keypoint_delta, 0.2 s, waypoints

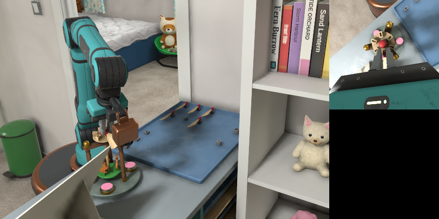R -209 505 973, -20 92 32, 85 0 53, 12. Camera 1494, -2 42 91, 100 6 0

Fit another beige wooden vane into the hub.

R500500501492500494508500504
